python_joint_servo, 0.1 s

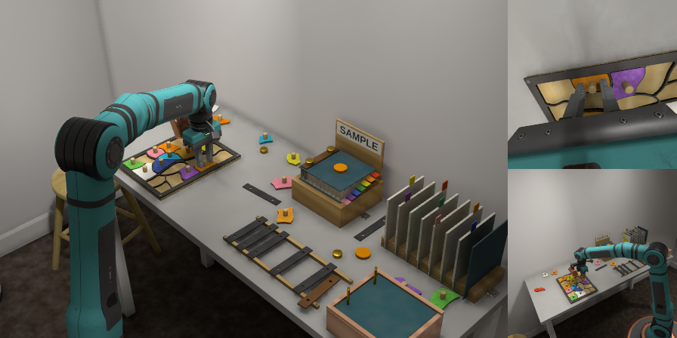R joints -26 9 102 0 68 -65, 665 291 32, 0 0 -100, -100 -1 0, 26. Base. Camera -379 -1063 1212, 55 60 -58, 72 -70 -4
arm.servo_j([-0.449, 0.164, 1.786, 0.000, 1.188, -1.129])
arm.gripper.move(0.026)
base.move(0.000, 0.000, 0.000)

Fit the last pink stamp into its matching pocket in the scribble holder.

arm.servo_j([-0.447, 0.160, 1.777, 0.000, 1.200, -1.130])
